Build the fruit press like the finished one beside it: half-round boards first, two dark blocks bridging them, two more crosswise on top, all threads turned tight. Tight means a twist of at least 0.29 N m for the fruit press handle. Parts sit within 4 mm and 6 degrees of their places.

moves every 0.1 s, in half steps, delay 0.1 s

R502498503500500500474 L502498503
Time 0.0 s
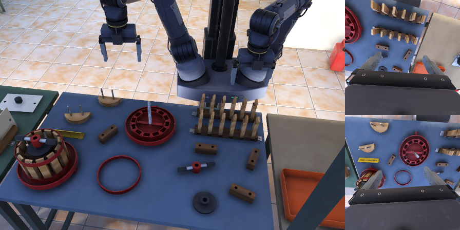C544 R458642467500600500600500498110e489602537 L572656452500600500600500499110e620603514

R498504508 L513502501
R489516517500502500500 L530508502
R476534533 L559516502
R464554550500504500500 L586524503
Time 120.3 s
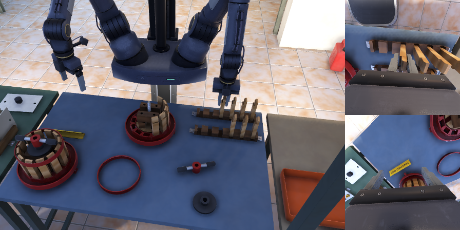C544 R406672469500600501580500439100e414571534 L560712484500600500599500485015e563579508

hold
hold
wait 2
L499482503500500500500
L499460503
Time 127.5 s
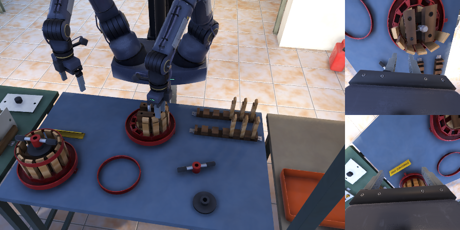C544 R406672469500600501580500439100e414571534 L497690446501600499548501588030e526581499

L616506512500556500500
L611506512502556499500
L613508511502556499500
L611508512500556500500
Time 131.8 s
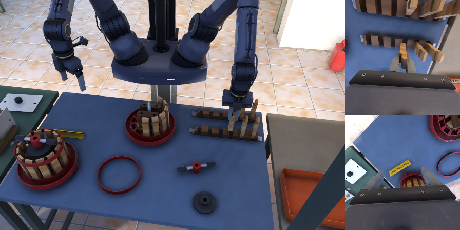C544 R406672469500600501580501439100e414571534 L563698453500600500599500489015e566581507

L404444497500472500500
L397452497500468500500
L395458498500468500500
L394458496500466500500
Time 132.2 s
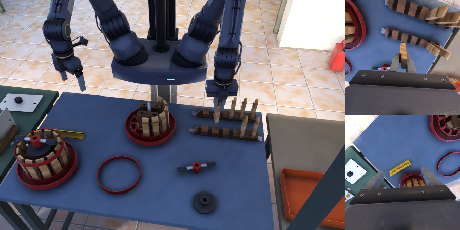C544 R406672469500600501580501439100e414571534 L543687452500600500600500510015e558577509

L392458497501466502500
L394458496501466502500
L396458495498468501500
L394458496498468501500
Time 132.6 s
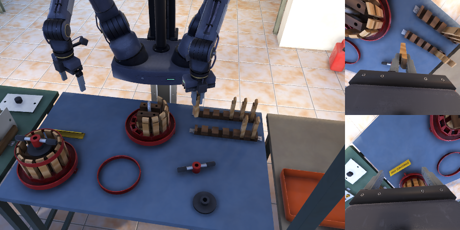C544 R406672469500600501580501439100e414571534 L521678450500600500594500533015e548575509

L394458496500468500500
L394458496501466502500
L396458495500468500500
L397460497498468501500
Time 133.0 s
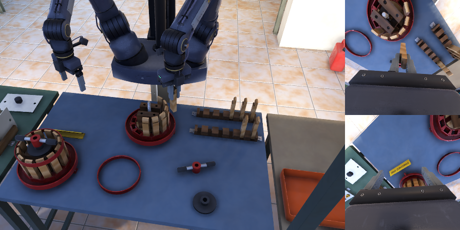C544 R406672469500600501580500439100e414571534 L500670449500600500584500554015e537575507

L392464497498466501500
L395476498501466502500
L407504497500472500500
L426536497500478500500e443528473
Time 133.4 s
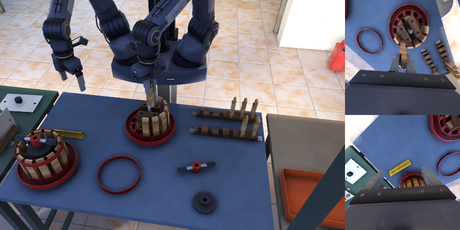C544 R406672469500600501580500439100e414571534 L478664448500600501570499572015e523578504

L454566499498484501500
L476584499
L494590502
L501590502
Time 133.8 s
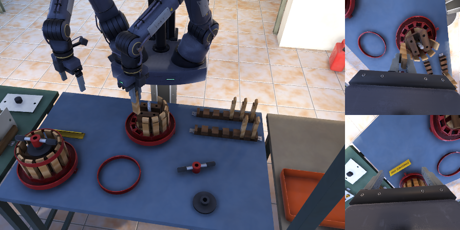C544 R406672469500600501580500439100e414571534 L469678448500600500563500578015e516584498

L504586502
L503578501
L503556501
L501536502
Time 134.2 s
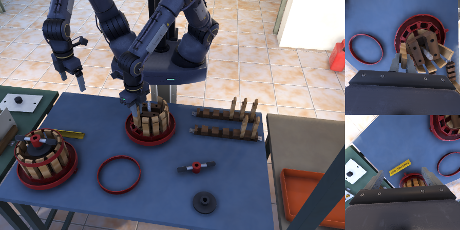C544 R406672469500600501580500439100e414571534 L469696447500600500563500578015e511590493

L502516503
L502504503500498500500
hold
hold
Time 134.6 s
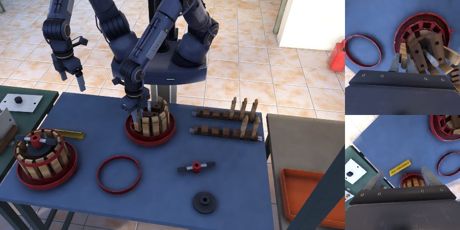C544 R406672469500600501580500439100e414571534 L469698448500600500562500578015e511591492

hold
hold
L504498502
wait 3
L503504501
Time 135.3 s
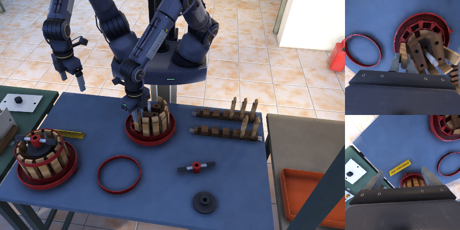C544 R406672469500600501580500439100e414571534 L469698448500600500562500578015e511591492

L503512501
L503516501498500501500
L501516502
L501518502
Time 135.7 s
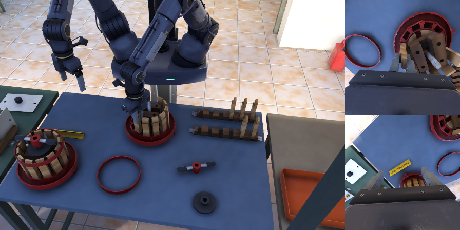C544 R406672469500600501580500439100e414571534 L469702447500600500562500578015e510592492

L501522502
L503522501
L503518501
hold
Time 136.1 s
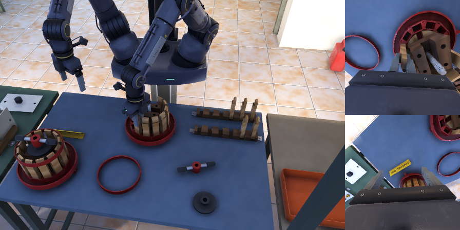C544 R406672469500600501580500439100e414571534 L469706447500600500562500578015e509594490

L502502503
hold
hold
R492498510 L501500502500502500511
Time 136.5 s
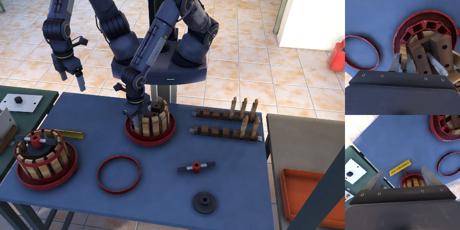C544 R406672469500600501580500439100e414571534 L469706447500600499562501578015e509594490

R482498519 L501498502
R464498536 L502484503500500500500
R451498549 L504464502
R449496553 L504436502500500500500
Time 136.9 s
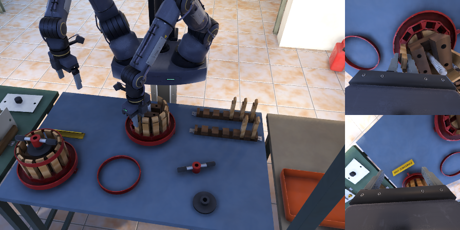C544 R399672475500600501580500439100e411571540 L469703447500600499562501578026e510592491

R456496546 L511420505500502500504
R469498533500500500500 L532428512500510500500
R482498519 L559456521500518500500
R491498511 L587482529500524500500
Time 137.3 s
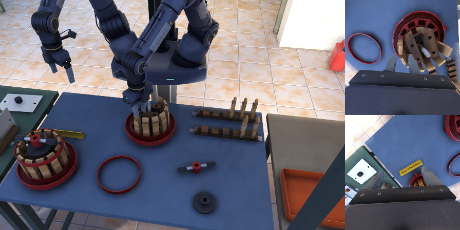C544 R392672482500600500580500439100e410571545 L475690450500600499567501574030e518584497

L601498536500528500500
L609504541502530499500e582474518
L609506541502532499500
L610506539500532500500
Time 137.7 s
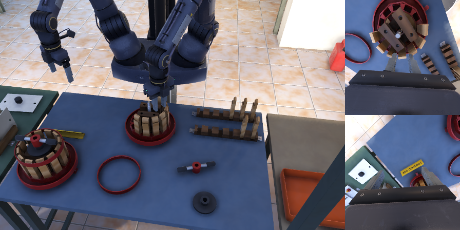C544 R391672482500600500580500439100e410571546 L496690457500600500581500558030e534579501

L609506541500532500500
L610504539500532500500
L611506541502532499500
L610506539501530497500
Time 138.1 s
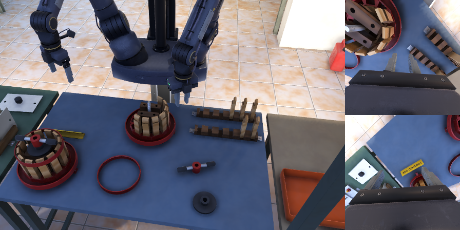C544 R391672482500600500580500439100e410571545 L518692465499600500592501538030e549575509

L610506539499532498500
L608504539500532500500
L610506539502532499500
L610506539502532499500
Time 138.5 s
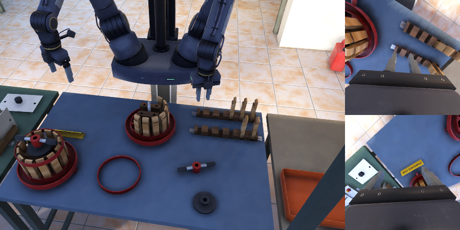C544 R391672482500600500580500439100e410571545 L540693473499600500599501517030e561574518

L610506539499532498500
L609504541499532498500
L599504537501530497500
L583504531502526499500
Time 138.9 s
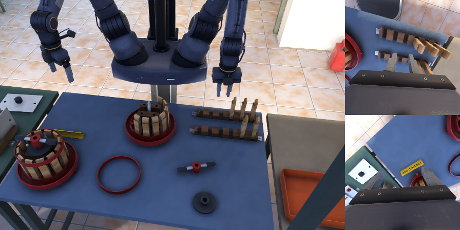C544 R391672482500600500580500439100e410571545 L562694481500600500600500495030e567573528

L563504523500518500500
L542508516500512500500
L520510508
L505508504
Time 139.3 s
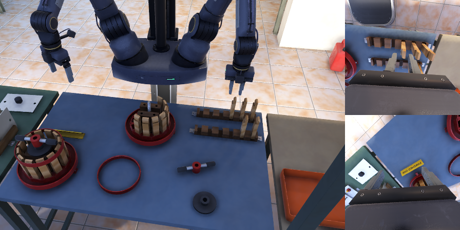C544 R391672482500600500580500439100e410571545 L572696484499600500599501485030e569574529

hold
hold
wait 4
L498500501
hold
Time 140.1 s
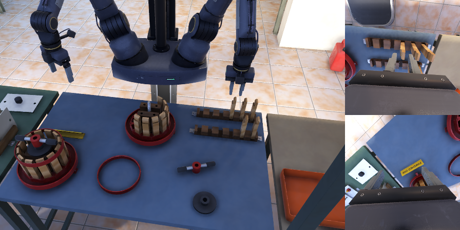C544 R391672482500600500580500439100e410571545 L571696484500600500599500485030e569574529

hold
hold
L499516503
L502534503500502500500
L502556503
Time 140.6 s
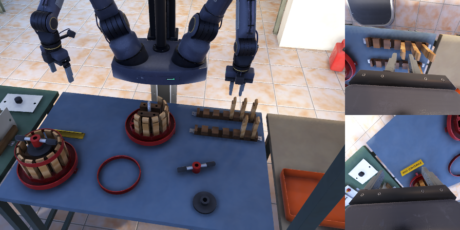C544 R391672482500600500580500439100e410571545 L571699484500600500599500485030e570575525

L501564502
L499558503
L499536503497500499470
L501516502
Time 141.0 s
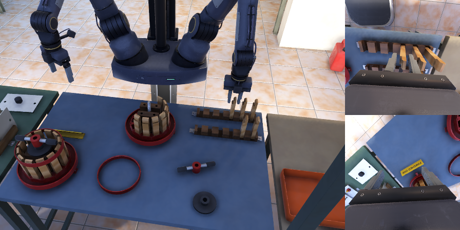C544 R391672482500600500580500439100e410571545 L571710484500600501599500485030e571580513

L501506502500500500500
hold
hold
hold
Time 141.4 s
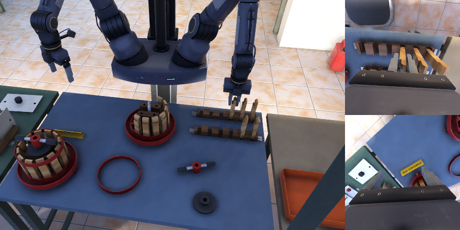C544 R391672482500600500580500439100e410571545 L572712484500600500599500484015e571580512

hold
hold
L498482501
L496462501
L484432498500498500500
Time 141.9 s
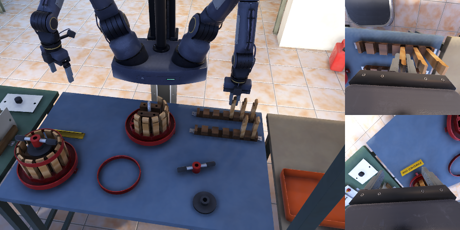C544 R391672482500600500580500439100e410571545 L571709484500600500599500485015e571578516

L468416495500496500500
L442416488500492500500
L420432484500488500500
L402448479500486500500
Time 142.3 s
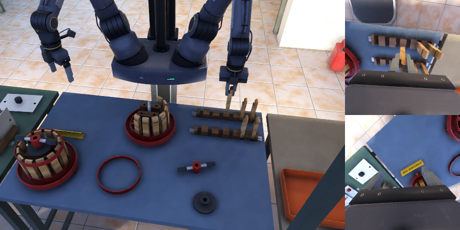C544 R391672482500600500580500439100e410571545 L561693481500600500599500490015e567573529

L394456477500486500500
L394462477501486502500
L394462477499486503500
L396464478499486503500
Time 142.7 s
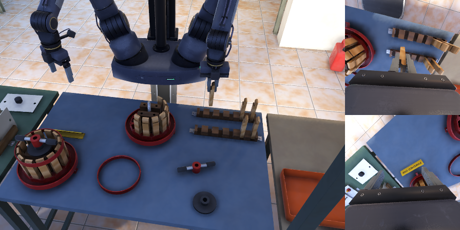C544 R391672482500600500580500439100e410571545 L539685476500600500600500500015e563572527

L394464477498484501500
L394464477500484500500
L394462477500486500500
L394462477501486502500
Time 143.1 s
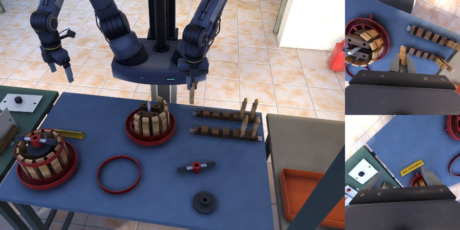C544 R391672482500600500580500439100e410571545 L517677471501600500599499510015e556572520

L395464479499486503500
L396464478498486501500
L396462478500486500500
L394462477500484500500
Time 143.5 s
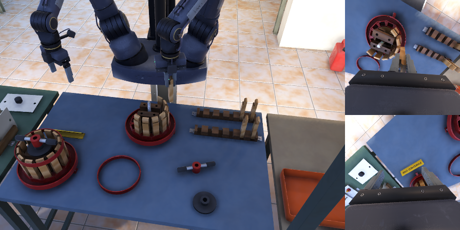C544 R391672482500600500580500439100e410571545 L495670466500600501598499521015e545573513

L396464478500486500500
L392468478498486501500
L396478478498486501500
L407506480498486501500
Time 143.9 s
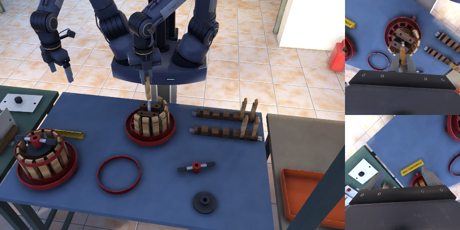C544 R391672482500600500580500439100e410571546 L471663460501600500595499532015e530576506

L424536483501488502500
L449566488
L474584493498496501500
L493592500
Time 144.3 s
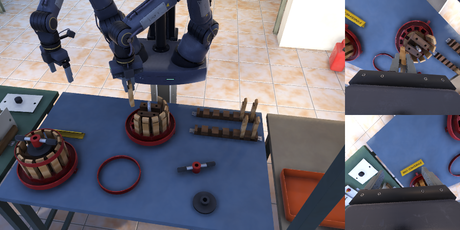C544 R391672482500600500580500439100e410571546 L461675458501600501593499536015e518582499

L501592502
L503588501
L503580501e482532469
L502560503
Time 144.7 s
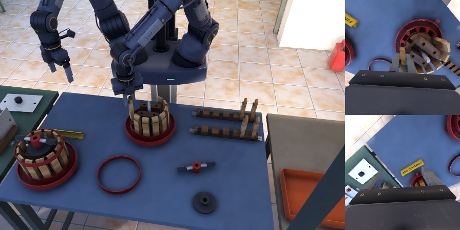C544 R391672482500600500580500439100e410571546 L461695458501600500593499537015e513588494

L502536503
L501514502
L504504502
hold
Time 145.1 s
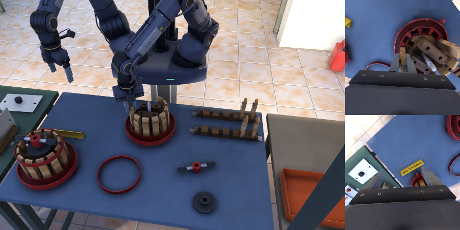C544 R391672482500600500580500439100e410571546 L461698458500600500593500537015e512590492

hold
L501498502
hold
L501502502
L501508502
L503512501498500501500
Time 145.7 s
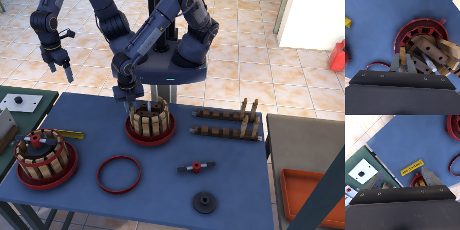C544 R391672482500600500580500439100e410571546 L461699458500600500593500536015e512591492

L503514501
L503518501
L501522502
L501522502
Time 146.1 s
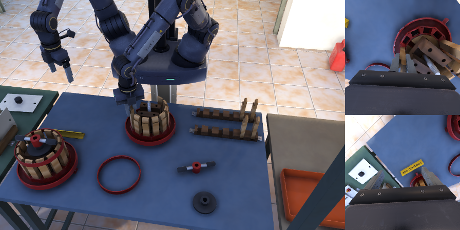C544 R391672482500600500580500439100e410571546 L461703458500600500593500536015e510592491

L501520502
L501512502
L501504502
hold
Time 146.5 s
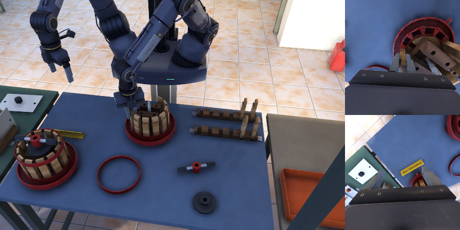C544 R391672482500600500580500439100e410571546 L461706458500600500593500537015e509594490

hold
L501500502500500500510
L501500502500500500504
L501492502
L503476501
L503448501
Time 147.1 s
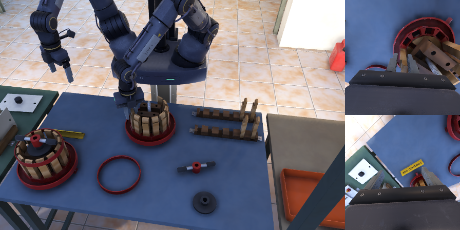C544 R391672482500600500580500439100e410571546 L461705458500600500593500537025e510593490

L504418502
L514410503500502500500
L534420501500504500500
L562446499500508500511
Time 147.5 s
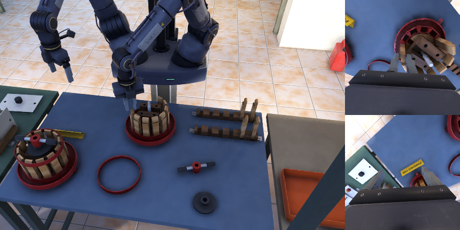C544 R391672482500600500580500439100e410571546 L464688458500600499594500535019e517586496

L592474497500512500500
L610498496500514500500
L615508496500514500500
L615510496500514500500
